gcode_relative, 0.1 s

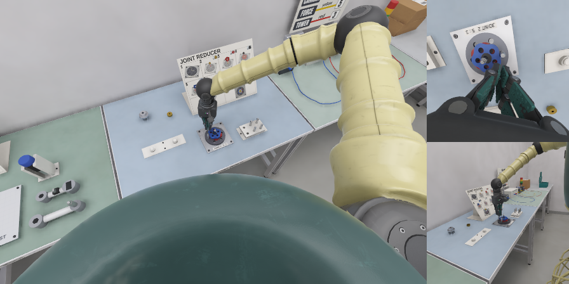R 664 -105 85, -1 -1 -100, 30 96 -1, 4. Base. Head -12 60. Camera 116 -15 852, 50 -10 -86, -21 -98 0

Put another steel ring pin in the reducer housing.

G91 G1 X-0.3 Y0.1 Z-0.8 A0.0 B0.0 C0.0 S0.0
